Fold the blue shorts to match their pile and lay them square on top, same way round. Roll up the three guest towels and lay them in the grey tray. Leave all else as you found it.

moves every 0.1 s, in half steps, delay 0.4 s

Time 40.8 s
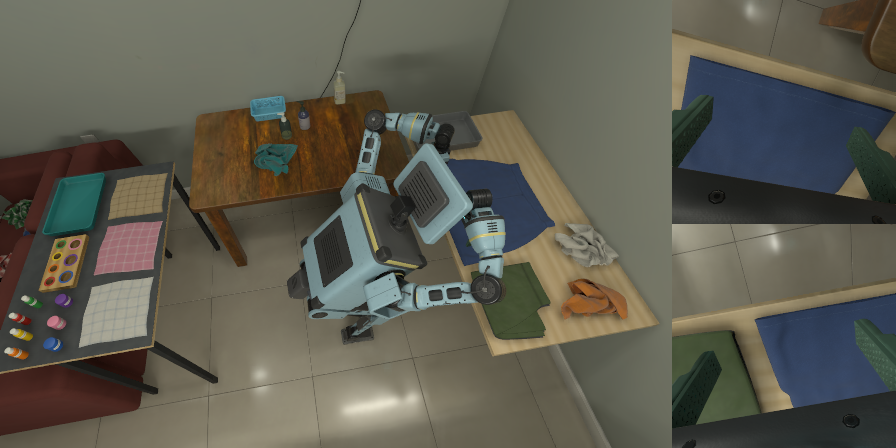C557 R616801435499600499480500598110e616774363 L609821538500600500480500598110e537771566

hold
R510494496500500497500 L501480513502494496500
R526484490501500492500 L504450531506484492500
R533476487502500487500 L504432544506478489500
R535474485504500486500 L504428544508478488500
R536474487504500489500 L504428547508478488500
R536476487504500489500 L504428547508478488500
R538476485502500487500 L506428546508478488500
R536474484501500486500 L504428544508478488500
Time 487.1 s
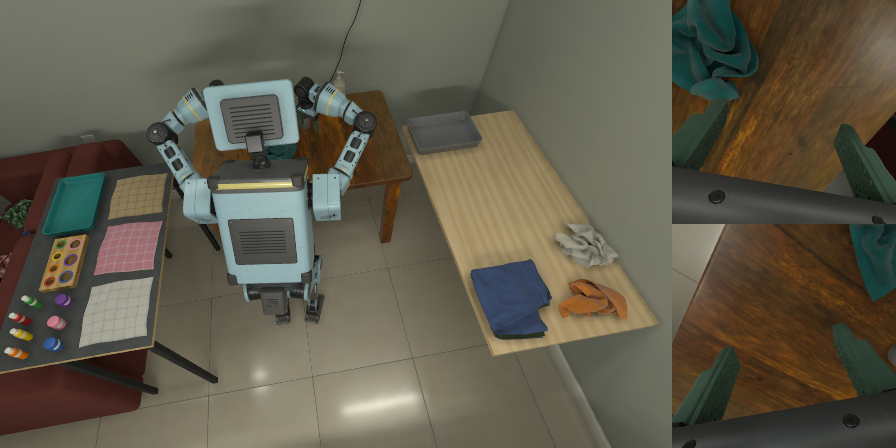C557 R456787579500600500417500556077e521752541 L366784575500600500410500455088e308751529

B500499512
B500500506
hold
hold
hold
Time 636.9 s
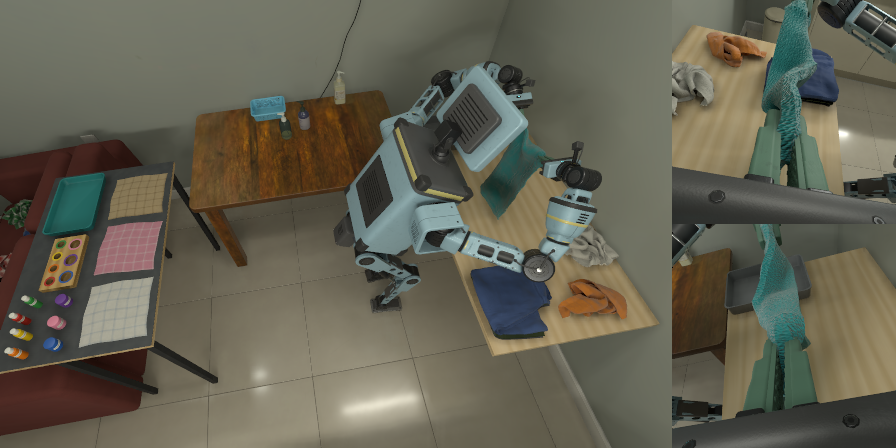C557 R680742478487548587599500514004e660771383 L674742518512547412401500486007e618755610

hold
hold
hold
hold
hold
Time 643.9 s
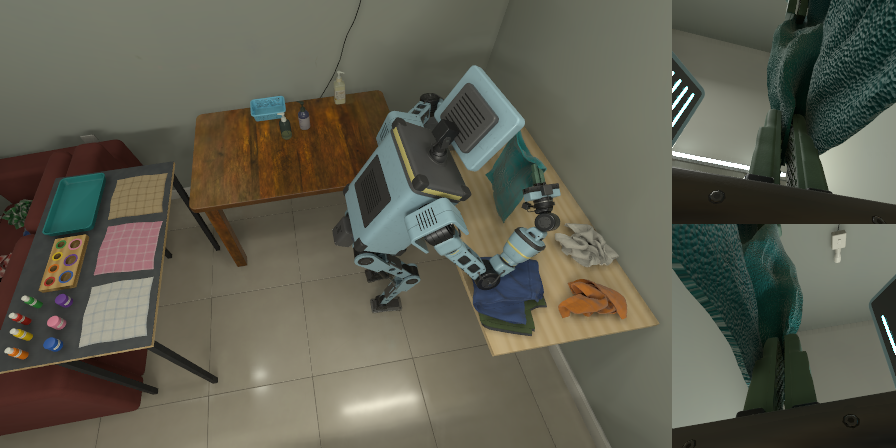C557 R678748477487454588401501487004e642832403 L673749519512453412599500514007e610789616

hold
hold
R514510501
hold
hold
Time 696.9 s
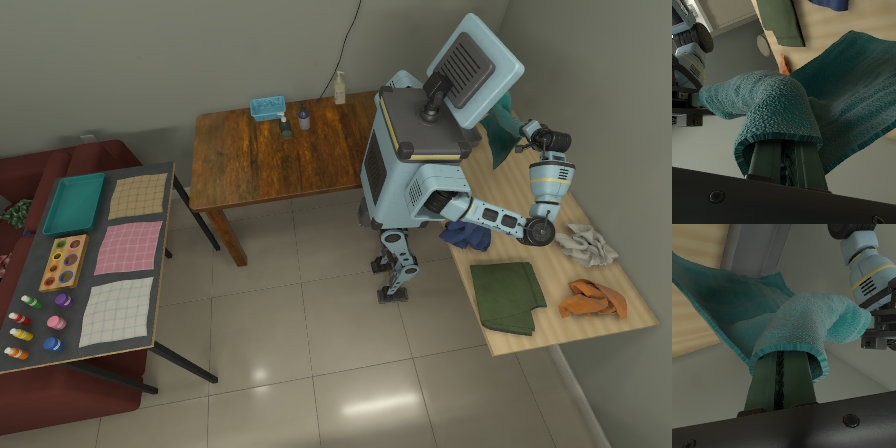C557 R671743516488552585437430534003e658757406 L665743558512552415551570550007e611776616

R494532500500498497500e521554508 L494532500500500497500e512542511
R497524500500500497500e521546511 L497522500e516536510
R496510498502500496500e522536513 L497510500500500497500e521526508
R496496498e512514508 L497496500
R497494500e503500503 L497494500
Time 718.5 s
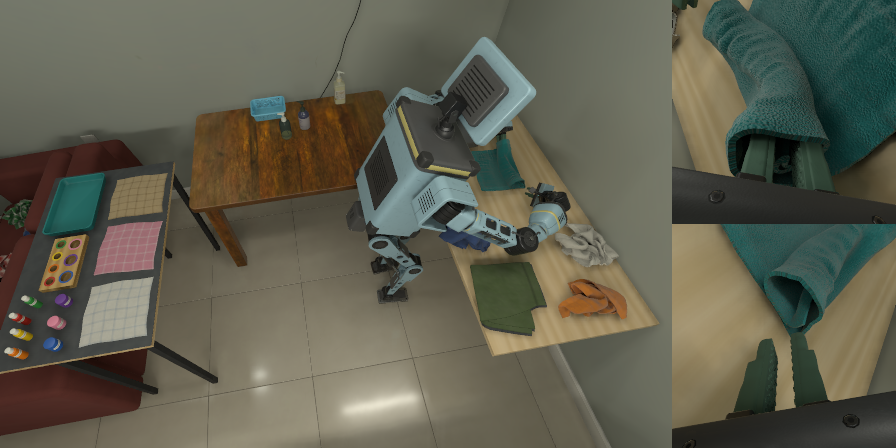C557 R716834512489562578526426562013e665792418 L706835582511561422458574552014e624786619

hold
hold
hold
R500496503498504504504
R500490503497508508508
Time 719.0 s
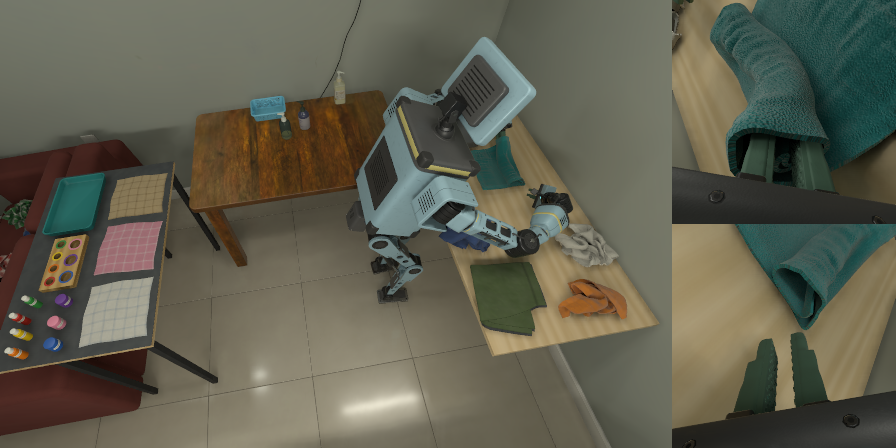C557 R716833509489562578526426562013e664791416 L705833585511561422458574552014e624785620

R500488503495510510500e507482496
R498488504495510512505
R500486506496510514500
R498488507496512514505
R499486508495512512500
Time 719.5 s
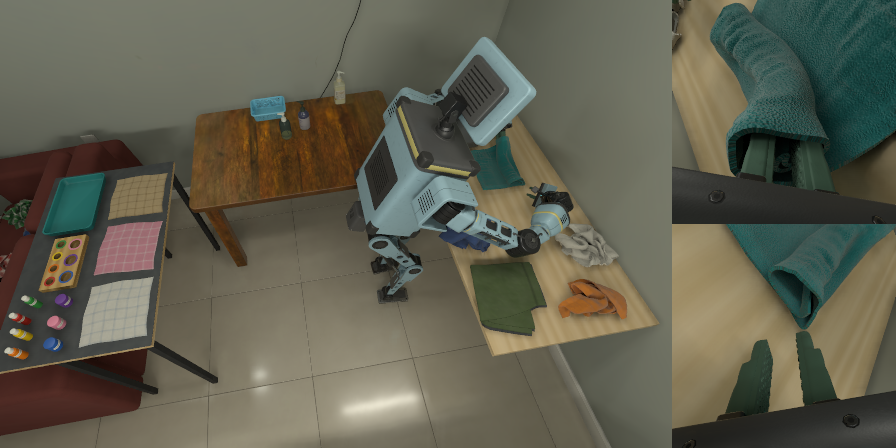C557 R716831510489562577531428562021e665790416 L705833585511561422458574552014e624785620

R499486508495512512506
R498488510495514515500
R498492510495514515506
R498492513495514515500
R498494515493514517508
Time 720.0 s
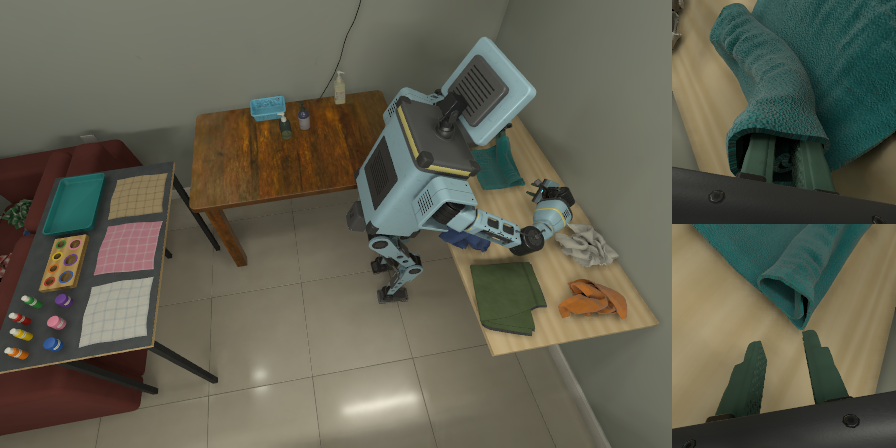C557 R716828512490565575546436561037e666786416 L705833585511561422458574552014e624785620

R498498515493516517500
R499500517493518517508
R499500520493518517500
R496502522493516517509
R496502525493518517500
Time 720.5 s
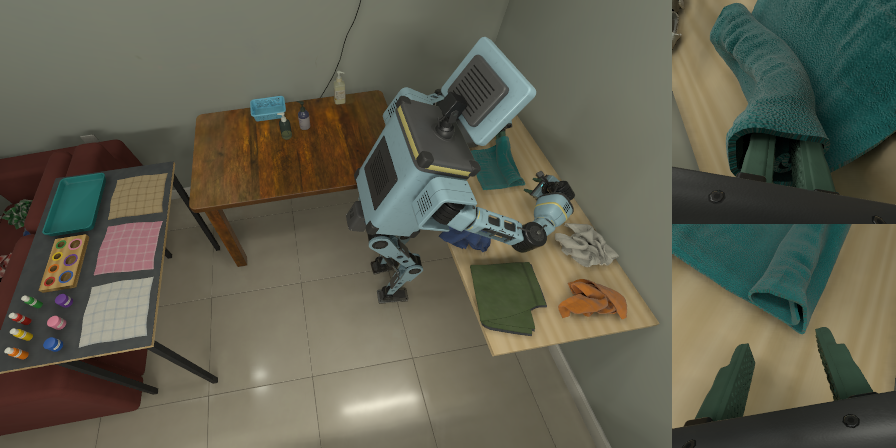C557 R715826515490568573563448557051e668783418 L705833585511561422458574552014e624785620

R497500530492518515508
R495500531492518515500
R494502529495518515500
R497502518497512508500
hold
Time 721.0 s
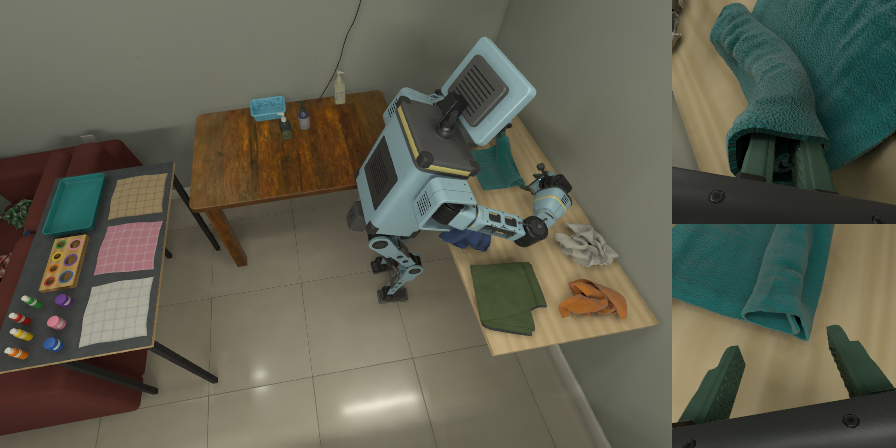C557 R715826521491571570580463548075e670781423 L705833585511561422458574552014e624785620

R500498500500500500500
hold
R501500501500500503508
R498500513497508508500
R496500525495514515509
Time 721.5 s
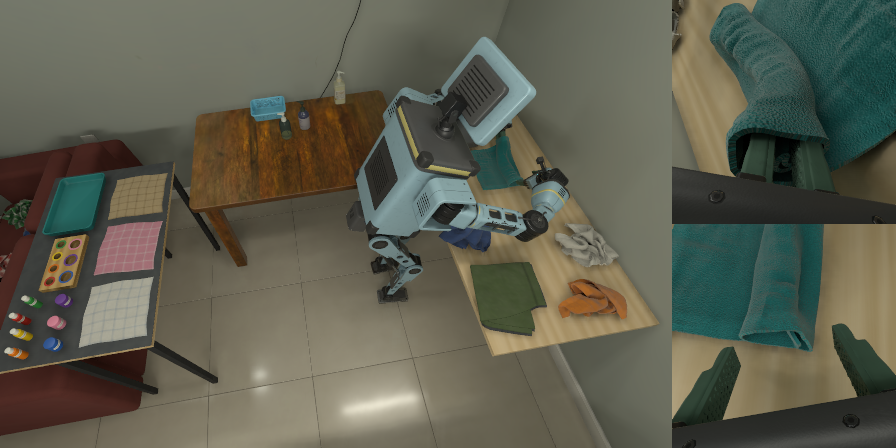C557 R714826526492573568587472541076e671780428 L705833585511561422458574552014e624785620

R494500532493518517500
R495502534493518517506
R494502532492518515500
R495504531491516514500
R497508530492512509500
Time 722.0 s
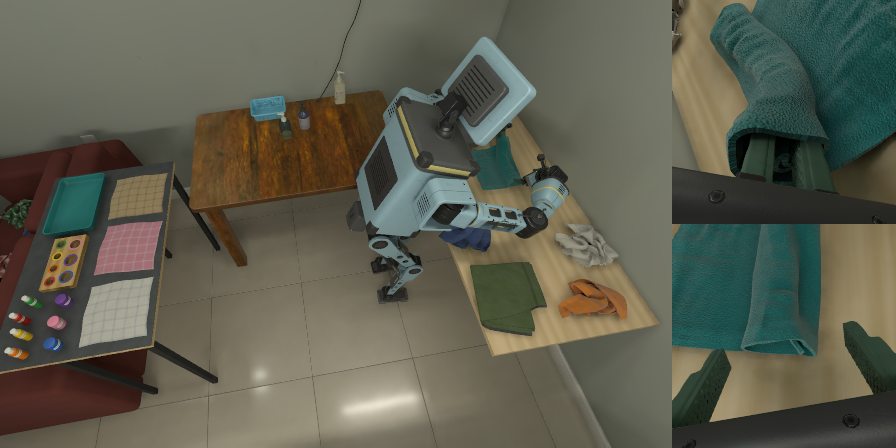C557 R713826530491574566592480535093e671779431 L705833585511561422458574552014e624785620

R495516531493510507500
R494522529493510507500
R495526528491510505500
R497528521493508504500
R498526515494506505500
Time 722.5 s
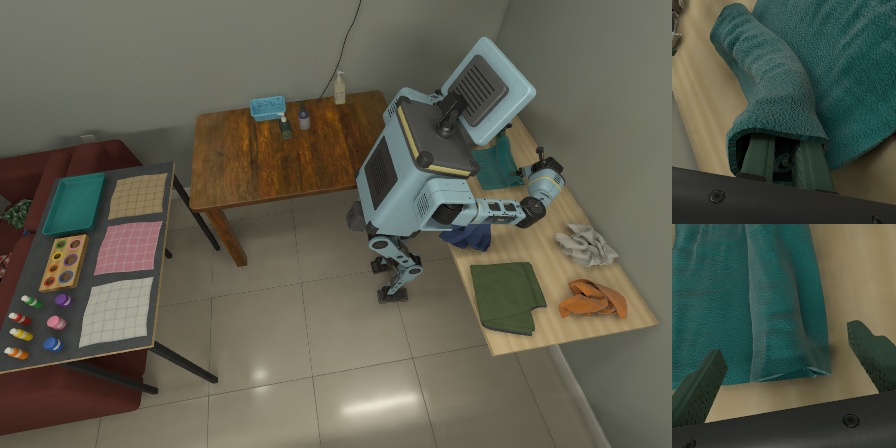C557 R712828539491578562597494522099e672777441 L705833585511561422458574552014e624785620

R498526510497504503500
R498526510
R498526507
R500526506
R498526504
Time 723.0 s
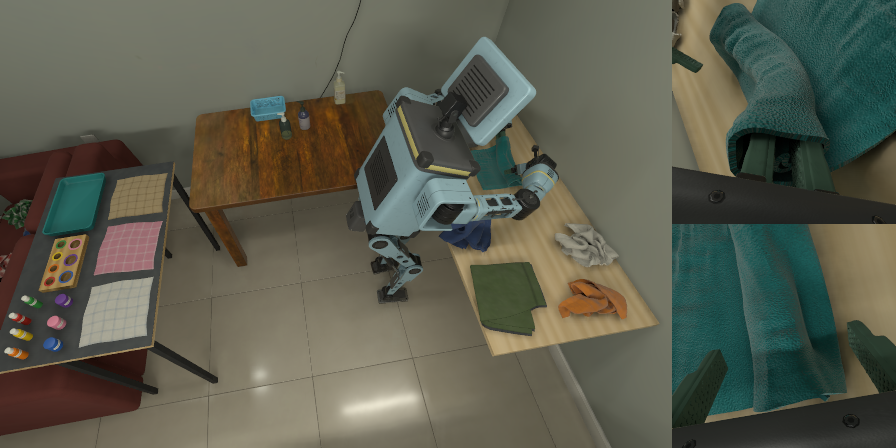C557 R711835545491582557599501515099e670778451 L705833585511561422458574552014e624785620

R500526503
R500524503
R501522501
R500514500
hold
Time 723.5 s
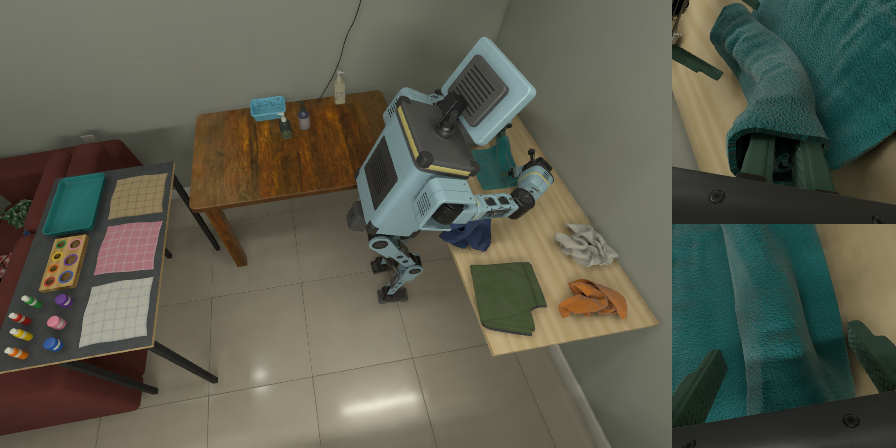C557 R710843546491582557599500514099e668782456 L705833585511561422458574552014e624785620

hold
R500500500499500501484
hold
hold
hold
R500498500500500500483
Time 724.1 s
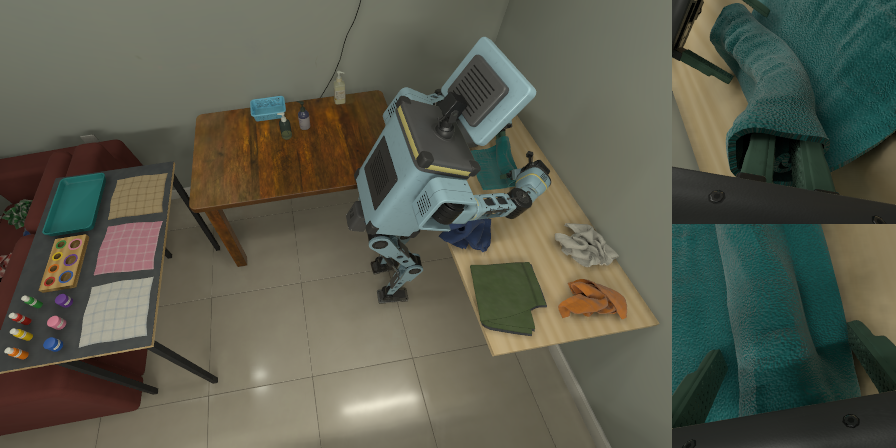C557 R710846547492582557599500514099e667783457 L705833585511561422458574552014e624785620

hold
R500500500
hold
R500502500500500500490
R500500500500500500490
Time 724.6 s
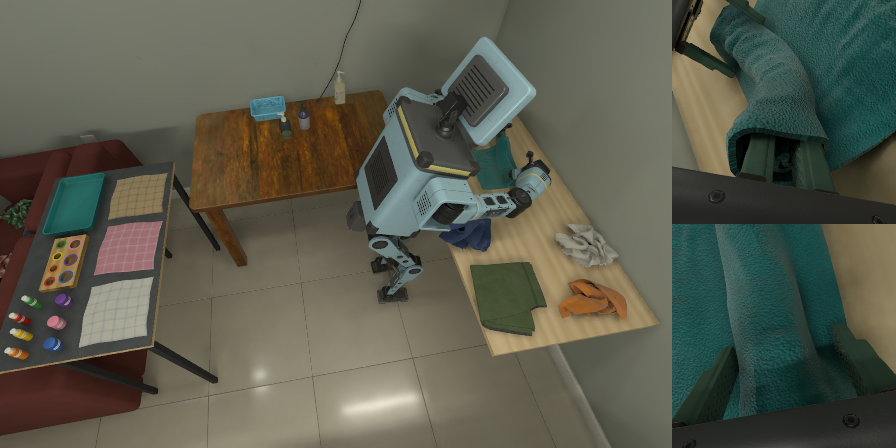C557 R710846547491582557599501514069e667783458 L705833585511561422458574552014e624785620

R500500500500500500497
hold
hold
hold
hold
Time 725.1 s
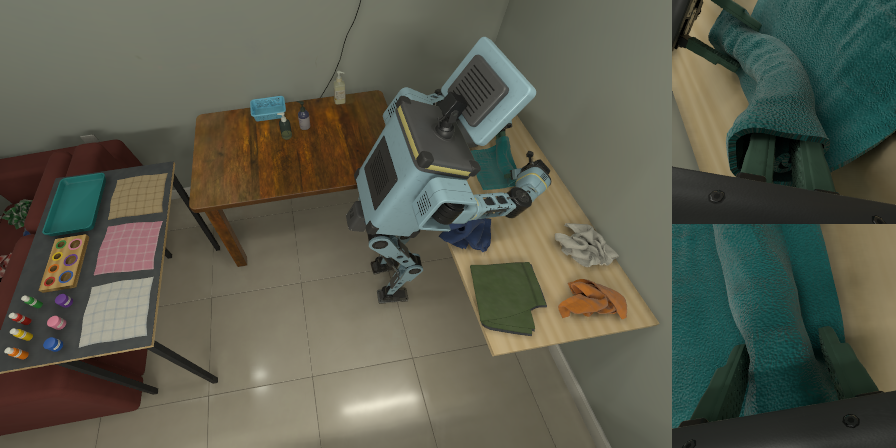C557 R710846547491582557599501514056e667783458 L705833585511561422458574552014e624785620

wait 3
R500500500500500500490
hold
R500500500500500500497
hold
R500500500500500500492
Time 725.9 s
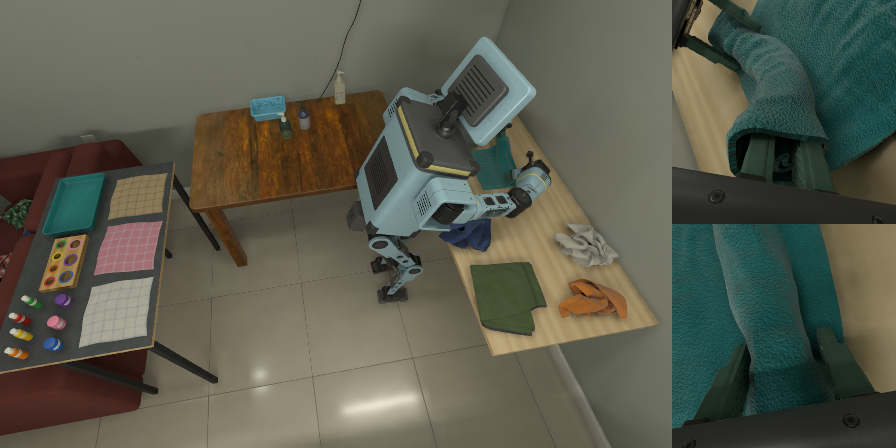C557 R710846547491582557599501514053e667783458 L705833585511561422458574552014e624785620

hold
hold
hold
hold
hold
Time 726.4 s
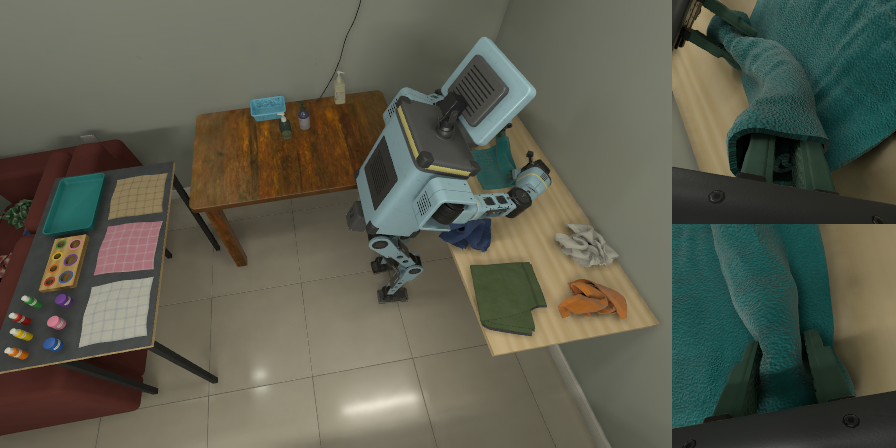C557 R710846547491582557599501514032e667783458 L705833585511561422458574552014e624785620

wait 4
R500500500500500500491
hold
hold
hold
R500500500500500500492
hold
hold
hold
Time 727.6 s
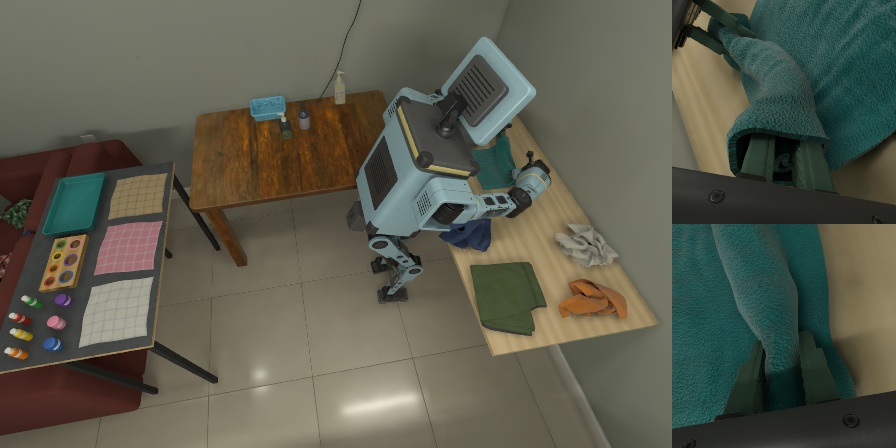C557 R710846547491582557599501514024e667783458 L705833585511561422458574552014e624785620

R500500500500500500497
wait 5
L500498506
L499496511
L499492514
L498492515
L497490518
L497490521
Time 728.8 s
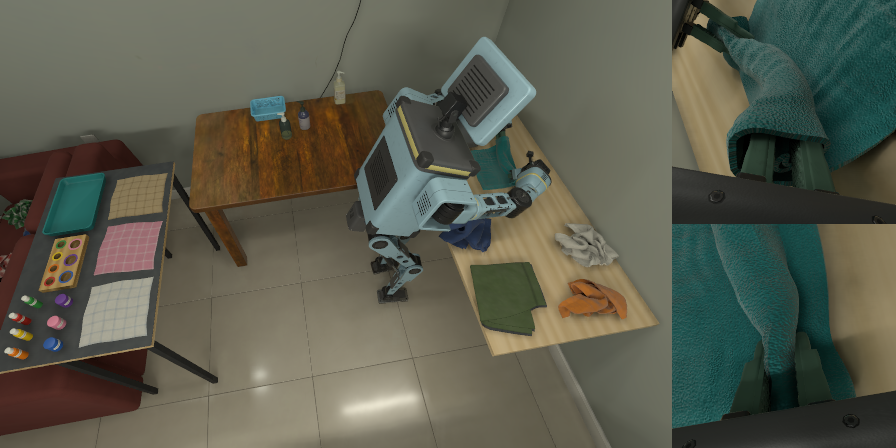C557 R710846547491582557599501514017e667783457 L705833585511561422458574552014e624785620

L497490521
L497490521
L497488521
L497490521
L497490521
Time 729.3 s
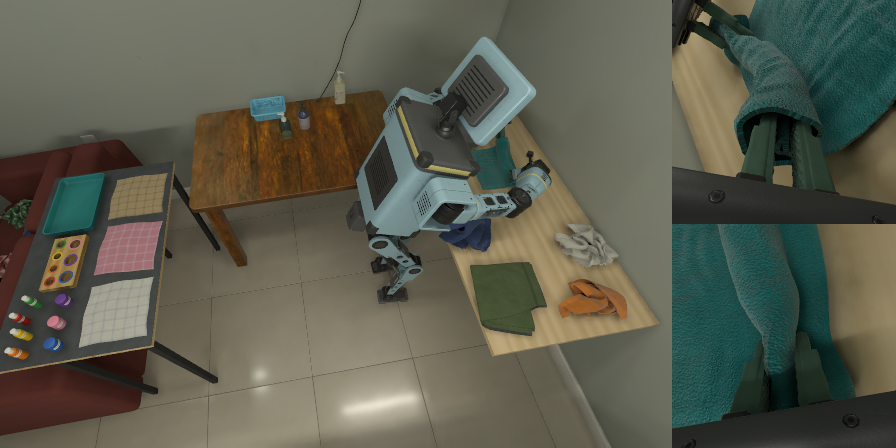C557 R710846547491582557599501514017e667783457 L705830591511561422458574552014e624783621

L497490521
L497492518
L496492517
L498492515
L499494511
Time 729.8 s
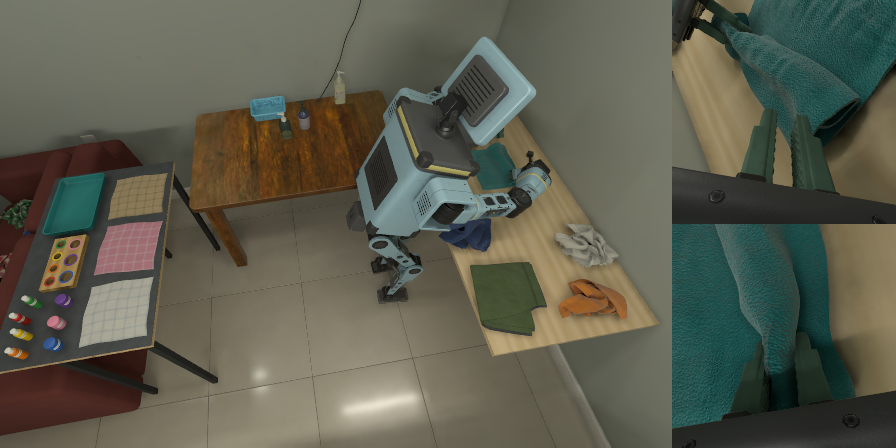C557 R710846547491582557599501514017e667783457 L704827597511561422458574552014e624781622

L500498506
hold
hold
R500500500500500500533
hold
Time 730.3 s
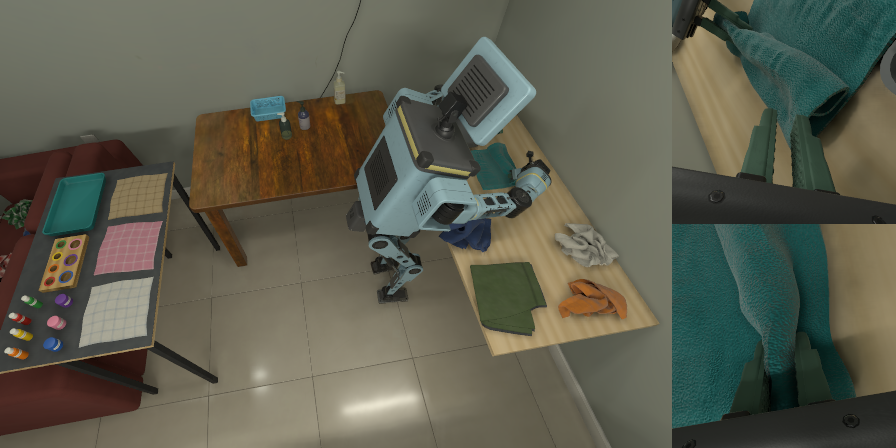C557 R710846547491582557599501514017e667783458 L703825601511561422458574552014e624780622

hold
hold
hold
hold
hold
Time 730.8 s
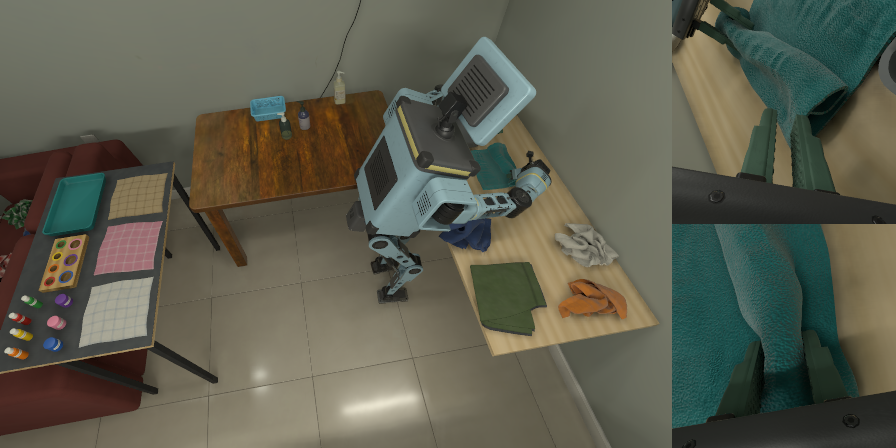C557 R710846547491582557599501514038e667783458 L703825601511561422458574552014e624780622

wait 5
R500490494 L500494503500498503503
R501480492501500499500 L500488506499494508507
R502476487 L500484506499492511500
R499478487 L500484506498492510505
R502476487 L500484506498490510500
R501474486 L500484503499490511505
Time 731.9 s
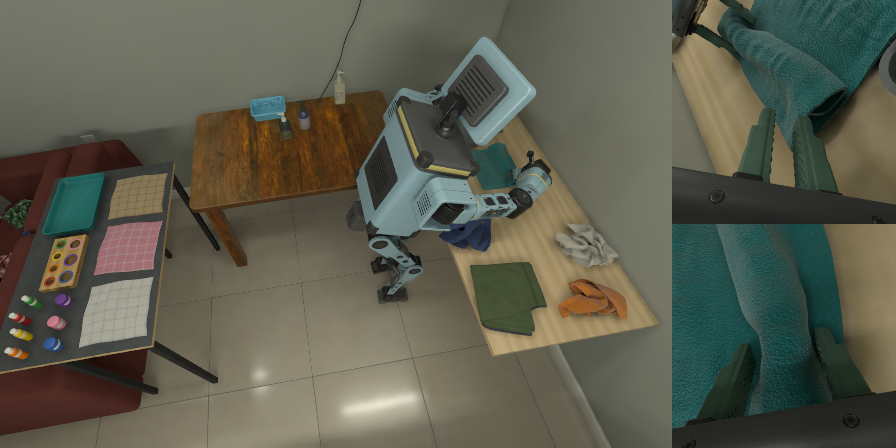C557 R710844546491582557599501514050e667783457 L703825601511561422456574551021e624780622

R501474483501502499500 L501484501499490511500
R501476483 L501482499498492513505
R501476480503500500500 L501482499498492515500
R501476480 L501482499499494514500
R501486489 L500490500499496508500
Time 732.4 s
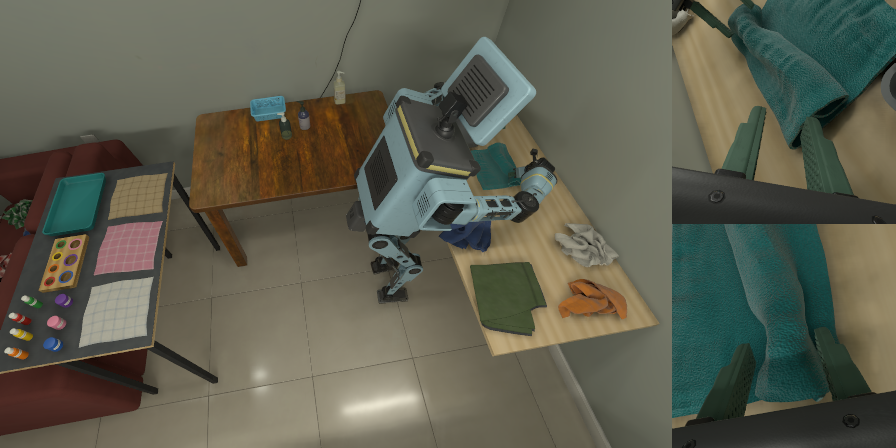C557 R710837542492582557599500514050e670780450 L703820603511562422444569546031e624778623

hold
R499500501
hold
R500498497 L501496499500500503505
R499488487503500500500 L502488496498500510500
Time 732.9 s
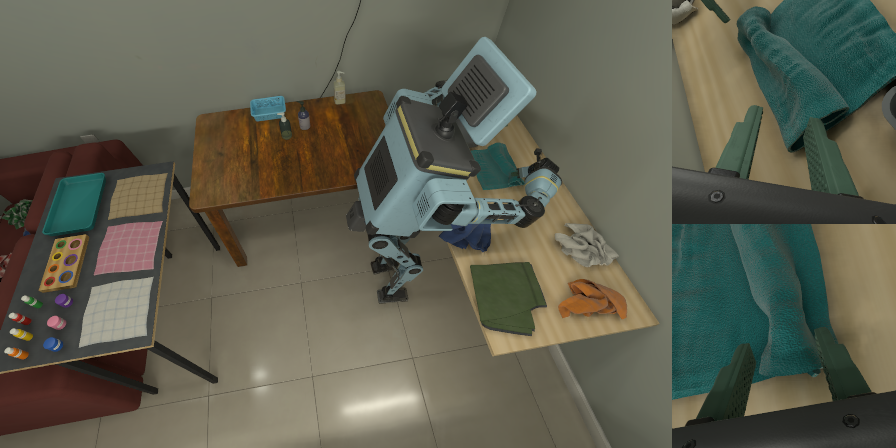C557 R711832538492581559599499514050e671777443 L704816602509562422434563542036e625775623

R499476477504500502500 L503480492497500518507
R499474469504500502500e505486461 L504476486499500523500
R495474467504498502500 L505476482499500523506
R495476467506498500500 L505478482497500524500
R495480470506500500500 L505482482497500524504
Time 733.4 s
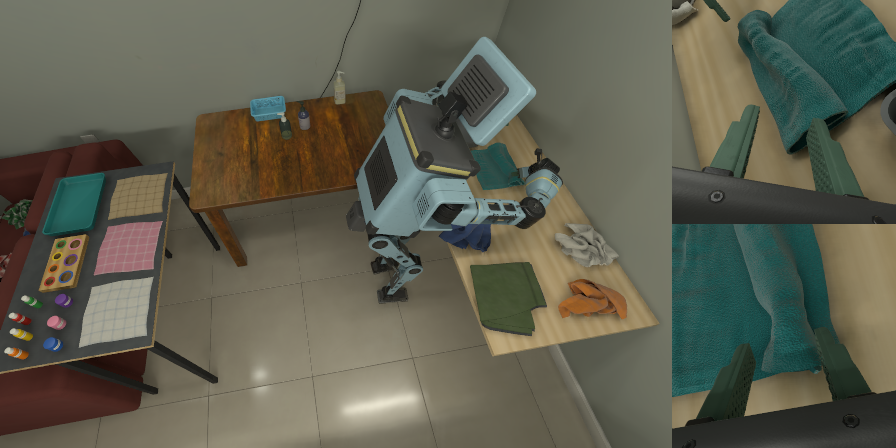C557 R711830536492580560599500514050e672777441 L704815602506561421431560541046e627775622

R496484474504500502500 L503486482497496521500
R496488477504500502500 L504492483496490517500
R495490483 L502496487495482512500
R497492487 L504496489497478508500
R499494493 L502496493498486504500
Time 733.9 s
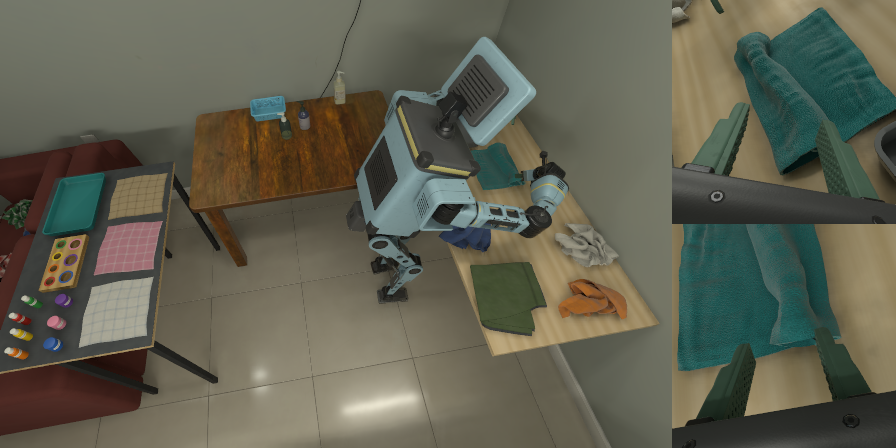C557 R710824528491577563599500514050e672775429 L705809597493559420419544539056e638770612

L502498496499496501503
L501500499
hold
hold
hold
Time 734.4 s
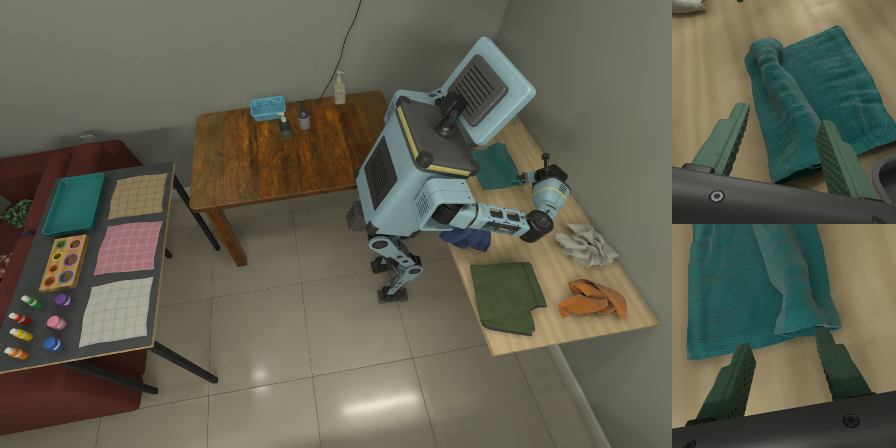C557 R709822524491576564599500514050e672774424 L706807594498557418411537527056e633772616

R498496494503500500500 L502500496497488503500
R495494488 L503500492495476507504
R495494486503500500500 L502498490495472507500
R495492488 L502494487495472507500
R498494489503500500500 L504496489494472508500e460502533
R499494490 L503498492494472508504
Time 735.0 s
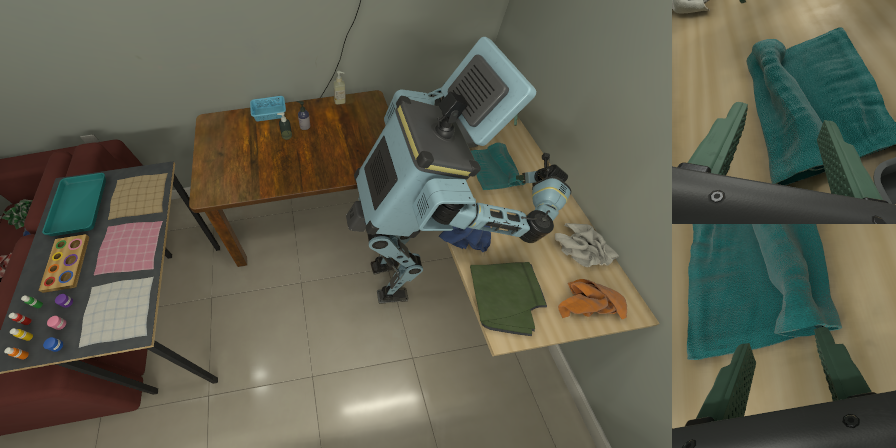C557 R709821524491576565599500514050e672774423 L706807594501556417410537523059e632773618

R498494489501500501500 L503498492494472508500
R498492489 L502496490494474508503
R499496490503500500500 L502498490495474510500
R498496491 L503498492495472510500
R498496491503500500500 L502498493494472508500
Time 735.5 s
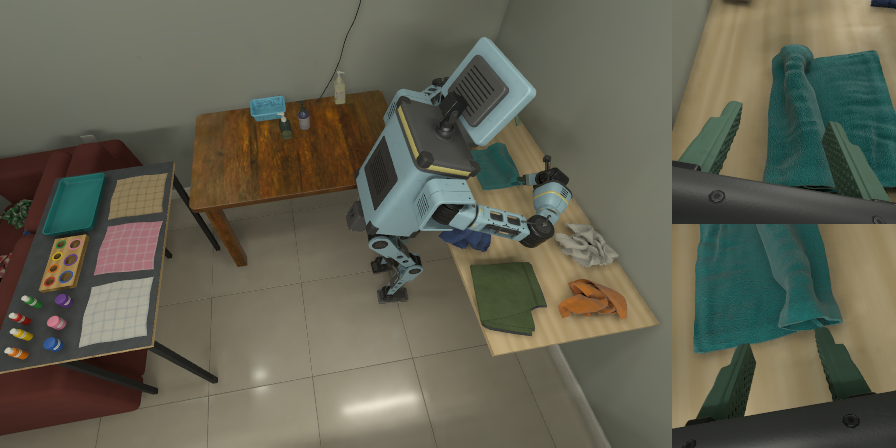C557 R708820520491574567599500514050e671775418 L707807591519552417405530497067e620775627

R499494493 L501498492495474507500
R499498496 L500500494497484505500
L501500499499494501503
hold
R500500500
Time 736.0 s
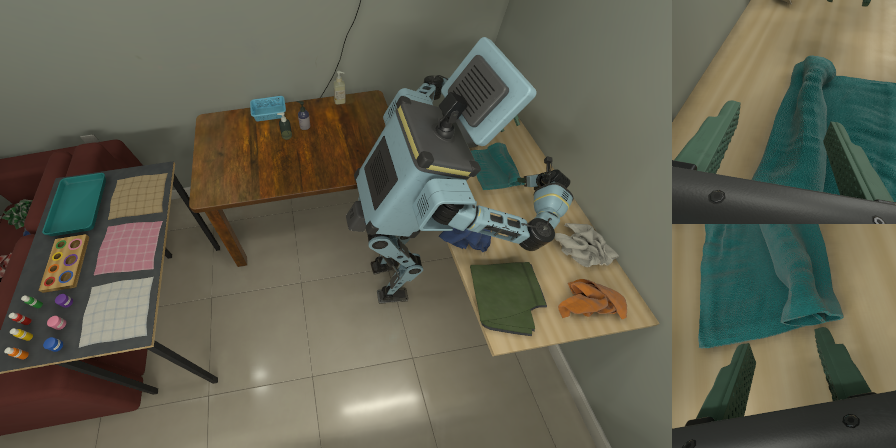C557 R707818517490573568599500514050e670775415 L708806588536551422407521471070e611775632

hold
hold
R500498497501500501500 L502500496498490504500
R499496493503500500500 L503500492497478508504
R499496490503500500500 L502500490495474510500
R498496491503500500500 L501500489494474508500
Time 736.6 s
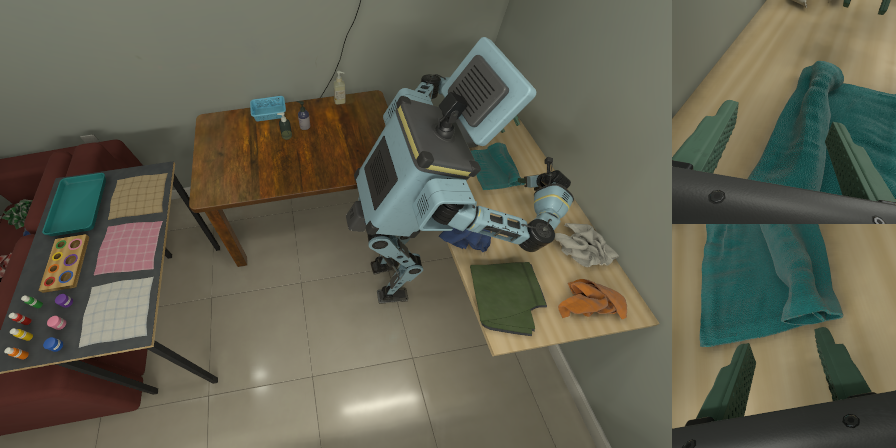C557 R707818517490572568599500514050e670775414 L708806588541550424409518463073e608774633

R498496491 L502500490494472508500
R498496491503500500500 L503500492495472510504
R498496491 L503500492497474508500
R496498490 L504500489497474508503
R498496489503500500500 L505500488495472507500
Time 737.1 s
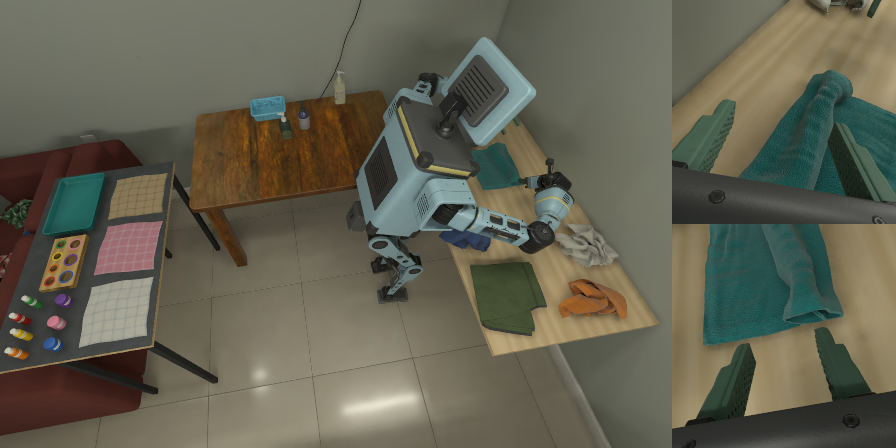C557 R707817515490571570599500514050e669775412 L708806585551551430416511447077e604773636

R499496490 L505500488494472505504
R498496491 L505502488496474501500
R495496491503500500500 L507502486497476497500e501482501
R498498494 L505502490497484497500e503486500
R500500497 L502500496
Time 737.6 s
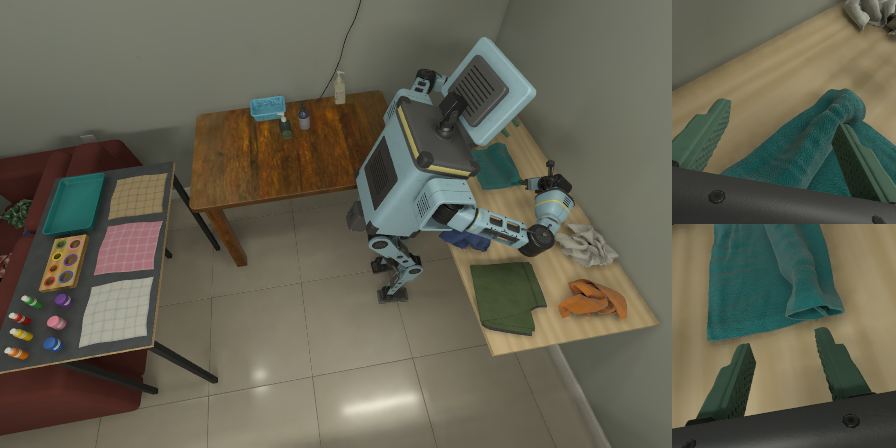C557 R706816512490569571599500514050e668775409 L709806583563553443432502426084e601769637

hold
hold
hold
L502498496500502500500
L502494487497504497500
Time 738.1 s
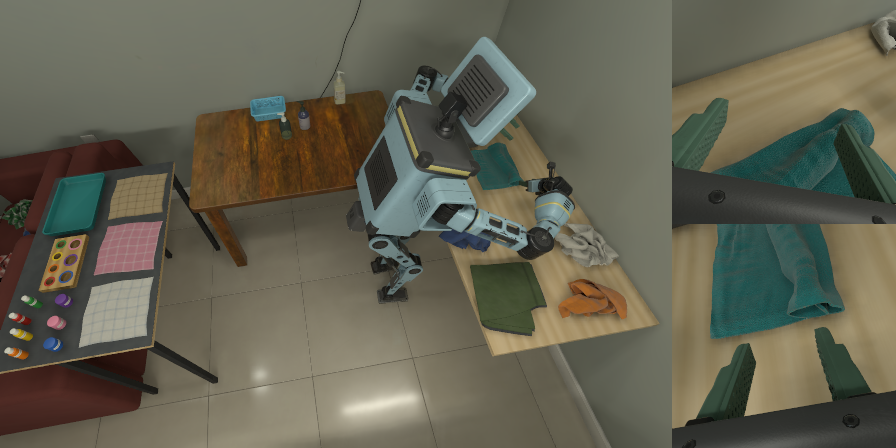C557 R706815510490568573599500514050e667776407 L710806580573551453446500416088e602766638

L503488473492504494500
L504482462486506491500e510502496
L506476452484508488500e514500495
L509468447481508485500e517502493
L511464443477506483500e519504491
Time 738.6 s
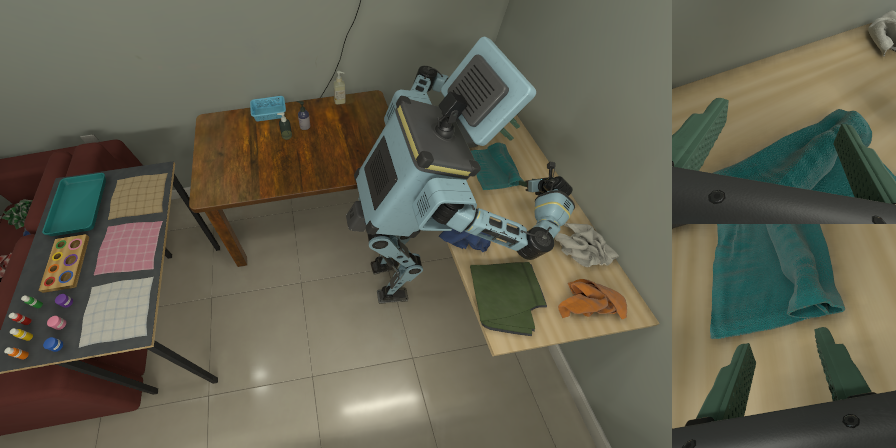C557 R706815511490568572599500514050e667776407 L711806579572550452445500417088e602766638

L512460444473502481500e520508490
L514458450473498481500
L518458457473492481500e526506487
L522462467474486483500e528502486
L525472478477480486500e528506483
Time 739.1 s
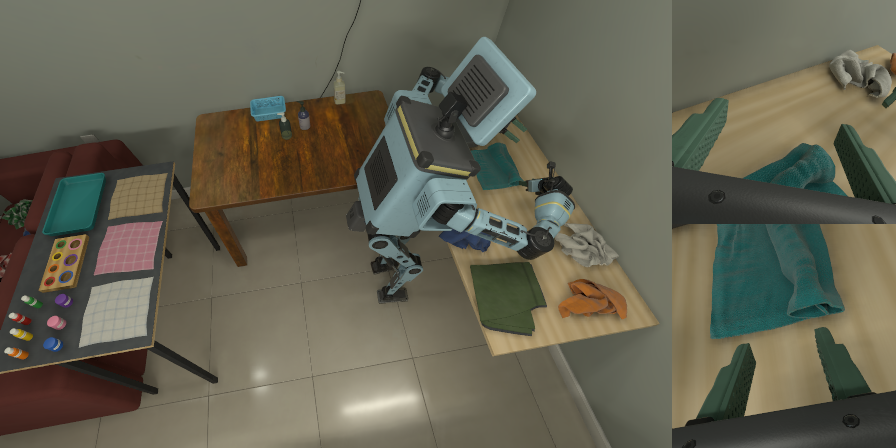C557 R706815511490568572599500514050e667776407 L713798565574531441439494421088e606767636

L526482490481474490500e528506483
L527500500486468496500e528506483
L525514510491464502500e529506482
L522526516497464508500e528504481
L514544519502464514500e525506480
